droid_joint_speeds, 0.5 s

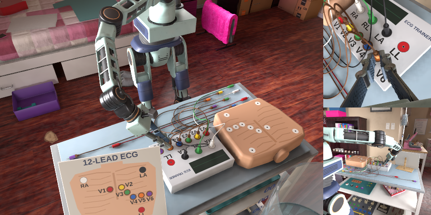R joints 65 92 68 54 142 -66 92, 613 -265 90, 30 54 -78, 87 -50 -1, 13. Torso joints 422. Base. Camera 1157 -542 860, -65 31 -69, 43 90 0

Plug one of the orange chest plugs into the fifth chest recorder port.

[0.01, -0.01, 0.00, 0.02, 0.00, 0.00, 0.01, 0.80, 0.001, 0.000, 0.000, 0.000]
